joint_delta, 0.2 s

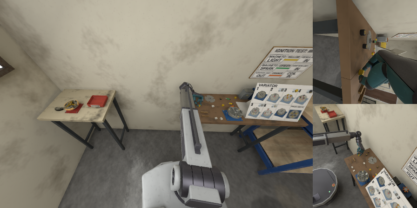R joints 16 80 210 -55 -95 46, 603 -331 20, -70 -19 -69, 25 -97 1, 0, tips 15 33 121, 16 63 122, 6 33 78, -8 29 70, -17 31 61. Torso joints 643. Base. Camera 32 159 760, 65 -9 -75, -14 -99 0

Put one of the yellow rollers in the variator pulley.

R523526458577581595500t501504499i500497499m500500499r500500498l501500500 B500500500
